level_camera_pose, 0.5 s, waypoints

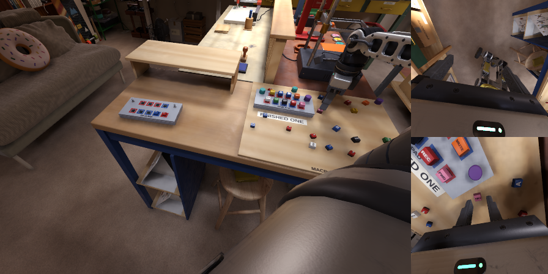R 427 393 506, 1 100 0, 55 0 83, 31. L -422 124 -64, 0 100 0, 62 0 78, 110. Base. Head -34 49. Camera 440, 0 75 66, 100 0 0
R607598376501600500555500583031 L394531234500600500562500578110 B500500500 E500500

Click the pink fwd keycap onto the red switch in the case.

R606605376500600500555500583031 L395531234
